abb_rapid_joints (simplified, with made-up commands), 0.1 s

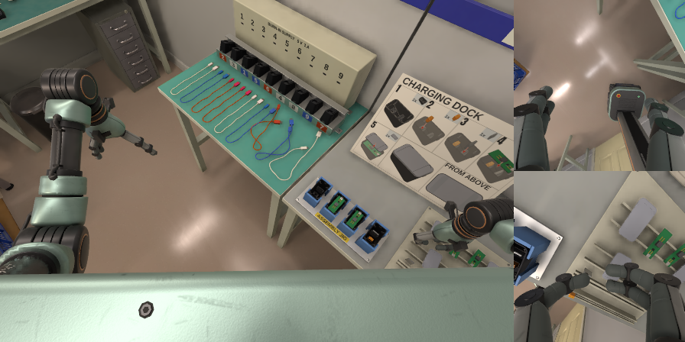R joints -31 57 96 52 -65 105, 273 -511 892, -4 -4 -100, -14 -99 4, 19, tips 0 -21 129, 12 16 130, -12 15 130. L joints 21 22 93 22 -114 91, 505 360 1050, 0 0 -100, 0 -100 0, 126, tips 0 75 145, 12 -74 147, -12 -74 147. Torso joints 902. Base. Camera 117 -1 1645, 47 -1 -88, -1 -100 0
T_ROB_R: MoveAbsJ [-30.6,57.0,96.2,52.1,-65.3,104.6], v10, fine, tool0;
T_ROB_R: g_MoveTo 19.2;
T_ROB_R: Set_thumb [0.0,-20.7,128.8];
T_ROB_R: Set_index [11.5,15.7,130.2];
T_ROB_R: Set_middle [-11.5,15.5,130.2];
T_ROB_L: MoveAbsJ [20.8,21.6,93.1,22.1,-113.7,91.3], v10, fine, tool0;
T_ROB_L: g_MoveTo 126.1;
T_ROB_L: Set_thumb [0.0,75.1,145.4];
T_ROB_L: Set_index [11.5,-74.1,146.5];
T_ROB_L: Set_middle [-11.5,-74.1,146.5];
Set_torso [902.4];
Set_base [0.0,0.0,0.0];

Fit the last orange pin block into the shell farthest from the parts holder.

T_ROB_R: MoveAbsJ [-35.0,57.9,100.9,51.1,-65.1,99.1], v200, fine, tool0;
T_ROB_R: g_MoveTo 15.3;
T_ROB_R: Set_thumb [0.0,-17.1,129.0];
T_ROB_R: Set_index [11.5,15.6,130.0];
T_ROB_R: Set_middle [-11.5,15.2,130.6];
Set_base [0.0,0.2,0.0];
